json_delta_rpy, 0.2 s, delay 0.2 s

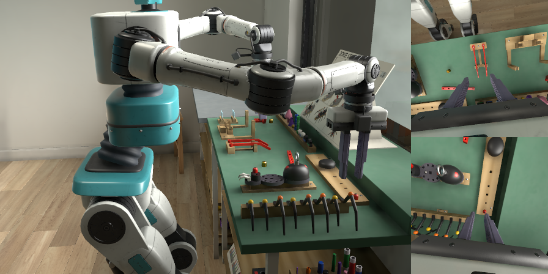R 563 -222 85, -1 0 -100, 100 1 -1, 28. L 410 192 137, 0 0 -100, -2 100 0, 64. Base. Camera 161 -1146 497, 4 95 -31, 100 -5 -2

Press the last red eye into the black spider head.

{"right": {"position": {"x": 1.5, "y": 0.1, "z": -11.8}}}
